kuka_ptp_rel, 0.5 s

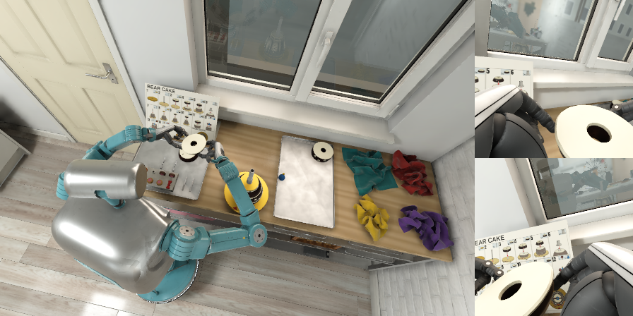R joints 54 48 -33 125 68 -58 76, 493 -89 268, -4 84 -55, 100 5 0, 32, tips 15 14 124, 15 80 125, 6 44 74. L joints 55 30 -36 130 44 -73 90, 487 13 271, 5 -84 -55, -100 -5 -1, 32, tips 15 -14 124, 15 -79 125, 6 -44 74. Torso joints 259. Base. Camera -13 -426 1263, 47 15 -87, 42 -90 7

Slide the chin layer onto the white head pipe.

R: PTP_REL {A1 -7.45, A2 19.06, A3 13.44, A4 -2.08, A5 21.30, A6 5.38, A7 -11.06}
R: GRIP(30.6)
L: PTP_REL {A1 12.20, A2 -16.40, A3 -10.06, A4 -12.02, A5 -5.17, A6 -2.35, A7 4.32}
L: GRIP(32.1)
